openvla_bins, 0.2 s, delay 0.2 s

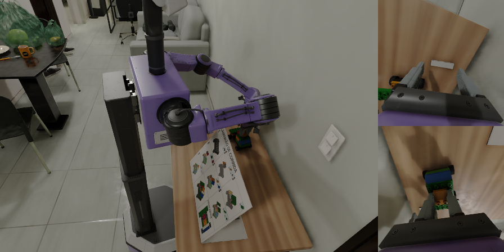R 311 38 1237, -9 62 78, -95 18 -25, 31. L 355 -23 1390, -3 75 66, 97 -14 21, 80. Base. Camera 934, 3 -75 -66

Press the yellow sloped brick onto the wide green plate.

129 128 127 128 128 128 48 128 128 128 128 128 128 218 128 128 128
